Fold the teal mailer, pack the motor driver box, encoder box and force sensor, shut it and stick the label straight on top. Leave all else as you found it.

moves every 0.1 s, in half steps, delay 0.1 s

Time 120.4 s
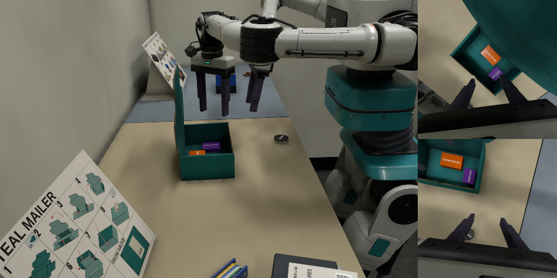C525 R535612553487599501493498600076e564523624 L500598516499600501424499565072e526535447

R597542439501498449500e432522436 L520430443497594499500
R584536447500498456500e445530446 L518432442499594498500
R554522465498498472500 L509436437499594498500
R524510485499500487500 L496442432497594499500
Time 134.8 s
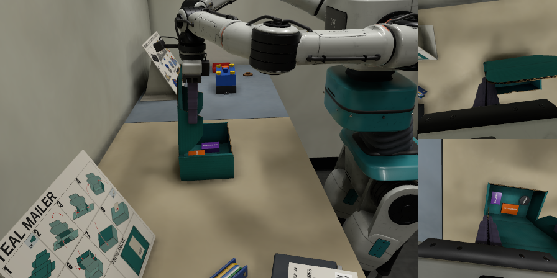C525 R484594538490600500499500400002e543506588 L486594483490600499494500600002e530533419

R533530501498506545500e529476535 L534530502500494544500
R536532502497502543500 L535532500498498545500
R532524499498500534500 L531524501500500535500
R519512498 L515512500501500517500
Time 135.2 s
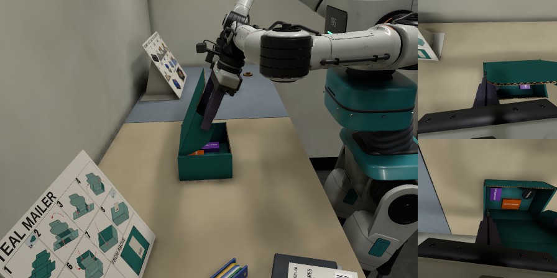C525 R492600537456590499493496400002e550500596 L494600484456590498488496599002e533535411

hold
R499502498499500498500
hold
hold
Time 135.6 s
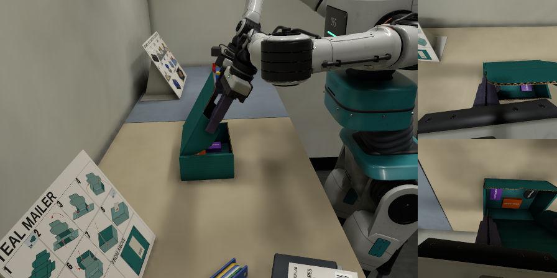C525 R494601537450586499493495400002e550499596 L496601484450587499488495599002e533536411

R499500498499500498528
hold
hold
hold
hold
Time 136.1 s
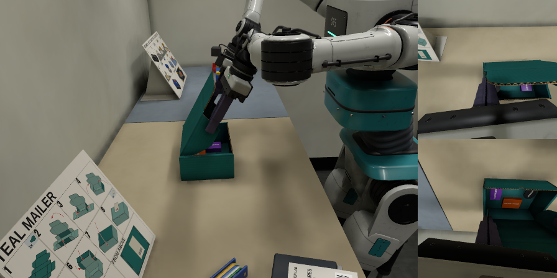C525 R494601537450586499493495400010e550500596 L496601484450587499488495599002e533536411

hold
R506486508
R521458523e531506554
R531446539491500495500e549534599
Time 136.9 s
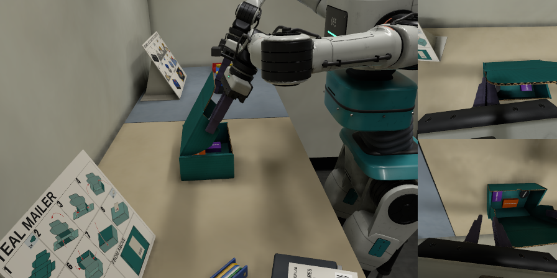C525 R500592548460590483490478403030e565510621 L496601484450587499488495599002e533536410

R514490498425506455500 L508518499496504520500
R515488493425506455500 L513526499496504530500
R513484490424506453500 L514526498496502530500
R512480488422506454500 L511520500499502522500
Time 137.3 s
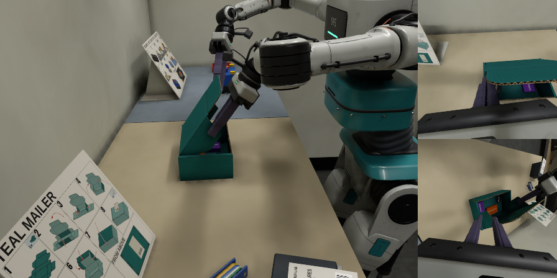C525 R504591548487576437470436429030e574527632 L497604484438579498491496600002e533539412

R510478489423506456500 L505512502500502511500e497504508
R509476485425506455500 L503504501e499496503
R507476477424506453500
R505480458436506461500
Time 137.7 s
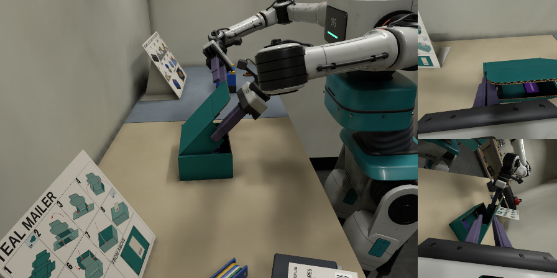C525 R506586546502531405442423473030e572541631 L499607484430572498493496600002e532541414

R505488428464504479500
R504494421486500493500e477516482
R504498455e484500489
hold
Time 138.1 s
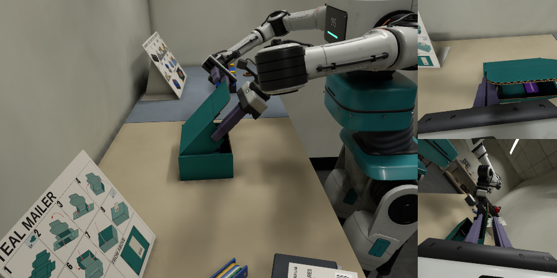C525 R506583534503500400428430498030e567551627 L499607484430572498493496600002e532541414

R503500501
hold
hold
R500500500500500500470 L500500500502500499540
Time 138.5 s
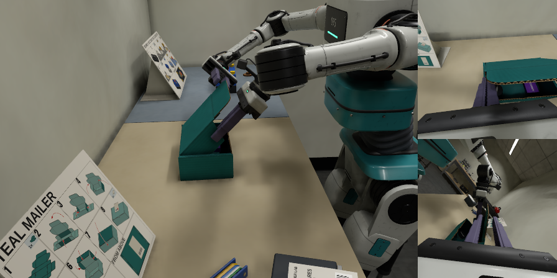C525 R507583532503500400428430498030e567550627 L499607484430572498493496600002e532541414

L500500500502500499540
L500502500500500500540
L500502500500500500540
L500502500500500500540
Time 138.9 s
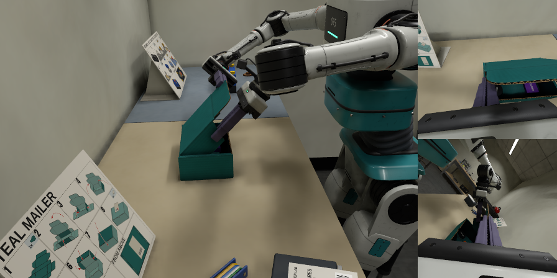C525 R507583532503500400428430498002e567550627 L499607484431572498493496600012e532541414

L500500500501500502535
hold
hold
hold
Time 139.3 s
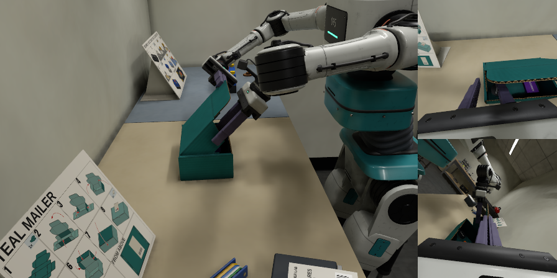C525 R507583532503500400428430498002e567550627 L499607484430572498493495600048e532541414

hold
L502496499
L519476489498500495500
L538456477495500489500
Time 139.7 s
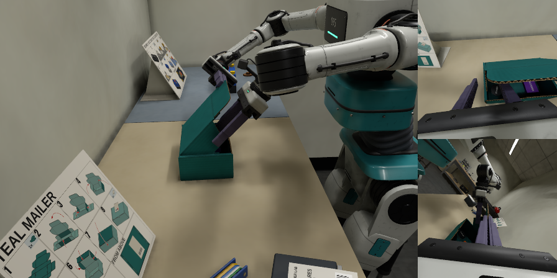C525 R507583532503500400428430498002e567550627 L500606484431572498493496600058e532541414

L535460451490504483500
L521474429484510474500
L511476447477524473500
R502502499500500504500 L508468483472540477500
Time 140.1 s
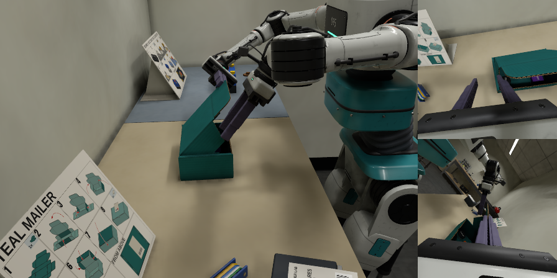C525 R507583532503500400428430498002e567550627 L506598473442581495499506600058e537534404

R507516501499500538500 L505462502469548481500e508452499
R514530502498498578500 L506462504469550481500e506456499
R514542502498498597500 L506462504471550480500e505462502
R512544501497500602500 L505464502472548482500e503466507
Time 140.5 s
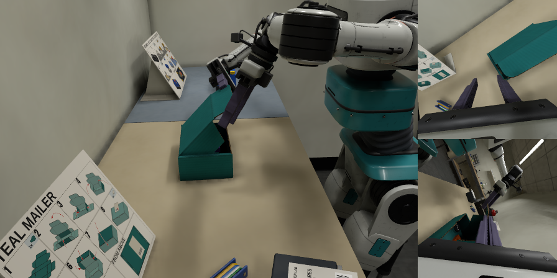C525 R509587532504499400459409499002e568553627 L507590472453588495536524590058e540525401

R504546500496502603500 L505478502482532488500
R500546500496502603500 L503492501492512497500
R493544499497500602500
R487538499498502597500e492532482
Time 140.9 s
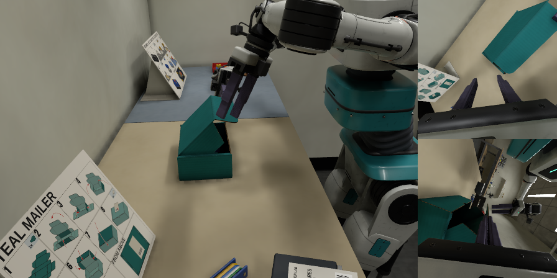C525 R510597532504499400534406502002e569562625 L508586473458590493555531578058e540520402

R488524499498502564500
R495508498501502526500
hold
R500500500
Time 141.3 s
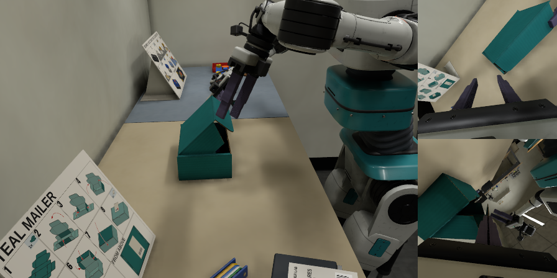C525 R508601532503500400567425503002e568566623 L508586473458590493554531578058e540520402

R500498500500500496538 L501500502500502500500
R499484503501500467500 L504490518496514500500
R499466503504498435500 L509478540489528500500
R495454502504498417500 L513472549487534499500
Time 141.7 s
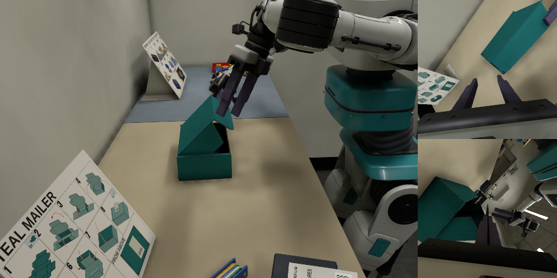C525 R508599532503499400552415502002e568565623 L509585475457590494560533573058e539520403

R493452503504500415500 L514472551487536499500
R494466505503500437500 L513472549487536499500
R495482513501500469500 L513474549487536499500
R495494548500500489500e506486508 L512474552487536499500
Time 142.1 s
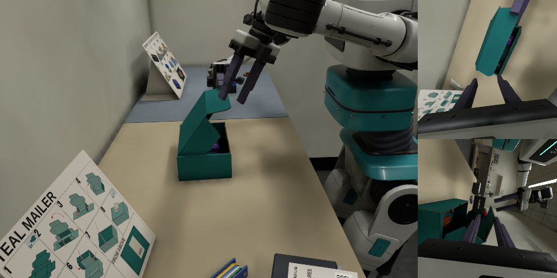C525 R507590533504500400502400500040e567559625 L512579486456590496577539550058e536515413

R496498579 L513474549487534499500
R497498561 L509482531491522500500
L502494510
L499500498500502500500
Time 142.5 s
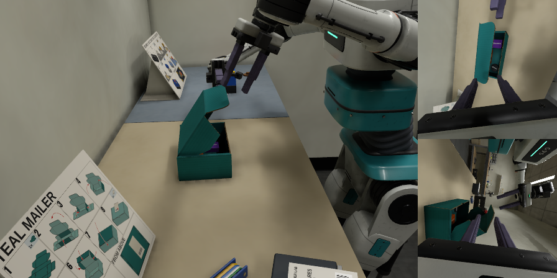C525 R506590546504499400500400501040e569557627 L514574495456590498585542530058e534511421

L499502498
R500502500500500500500
hold
hold
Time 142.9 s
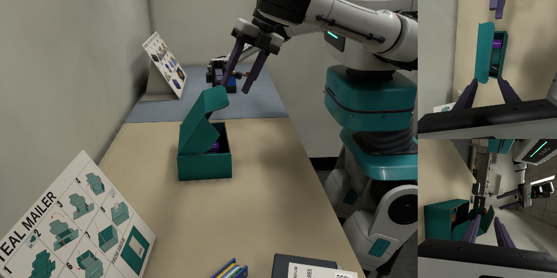C525 R506590545504499400500400501040e569557627 L514574495456590498586542530058e534511421

R500502500
hold
hold
hold
R462520504519488509524 L473494532495510502500e494490531
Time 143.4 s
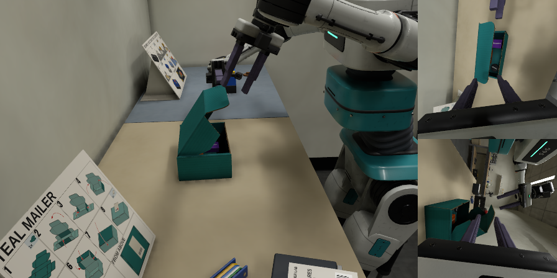C525 R506590545504499400500400501040e569557627 L514575495456590498585542530058e534511421

R423538510540478517500 L445488562489520505500e488490562
R414538508543478518500 L438488567489520505500e489494564
R425534505538482516500 L448492556492518506500e493498553
R433528502537484514500 L455490551492518506500
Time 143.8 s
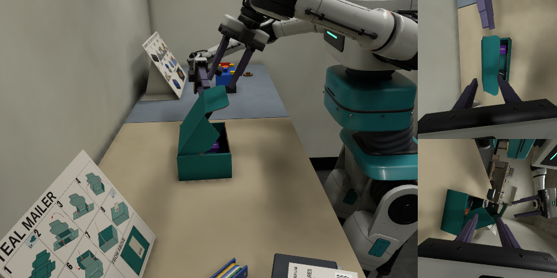C525 R492597547516525405512403477063e554555615 L503573506454589497587546517058e533510431

R424526486546490519500 L460504548492516506500
R408522467556498527500 L469522544494514505500
R407516450559506533500 L484524529
R417512436556514532500 L496514511499504503500
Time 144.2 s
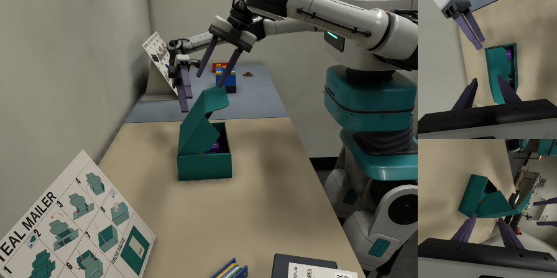C525 R474602542514559421528421446064e539549595 L496575516451587497587549504058e531511442

R442514419546524523500 L501506502
R470516404532534517500e500430500
R490526404520536511500e500442491
R499542415515534509500
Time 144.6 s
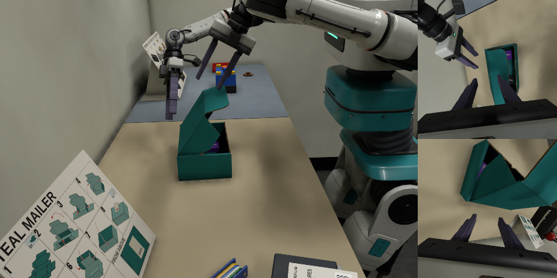C525 R464606524491581442526445420064e537534592 L496576516450586498586550503058e531512443

R499570444510522507500
R498592477503510503500
R499582498
R503552501
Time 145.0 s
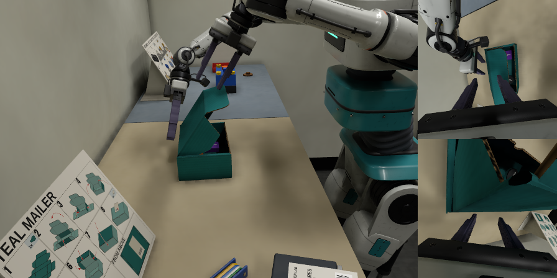C525 R464622514482584449516451414064e535534586 L496576516450586498586550503058e531512443

R502524499
R502508499
hold
hold
L504518500
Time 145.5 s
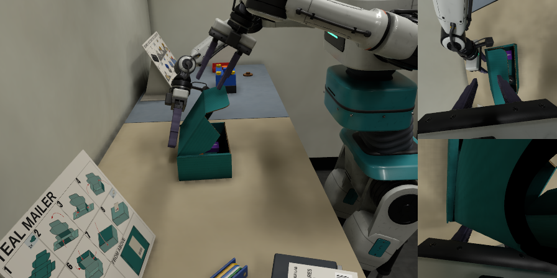C525 R464627514482584449516451414064e535539586 L496576516450586498586550503058e531512443

L509536500
L512542501
L511538500
L512536501
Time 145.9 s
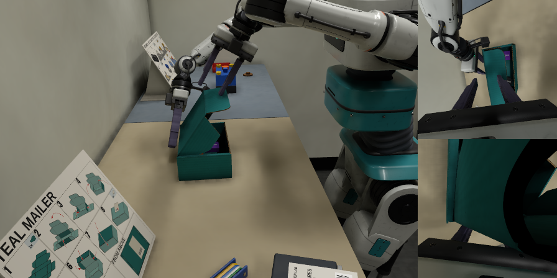C525 R465627514482584449516451414064e535539585 L497582516450586498586550503058e530515443

L511536500
L511538500
L511538500e497510503
L511536500
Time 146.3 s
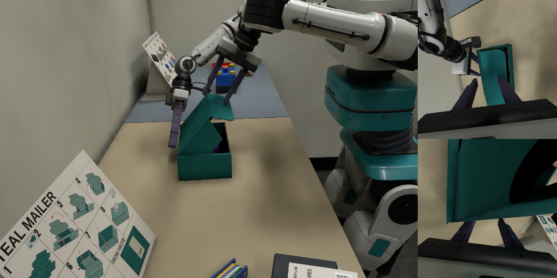C525 R465627514481584449516451414064e535539586 L500590517450586498586550503058e529519444

L509536500
L502536499
L493534499
L482532499
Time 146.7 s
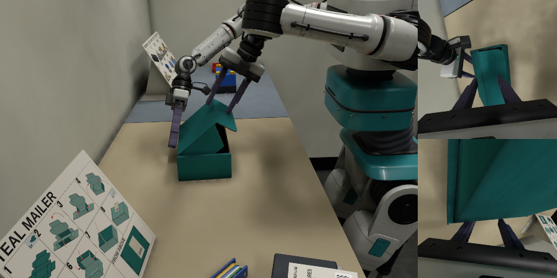C525 R464627514481584449516451414064e535539586 L502597517450587498586550503058e528522445

L473530499
L476530500
L483534501
L496536502500500500500
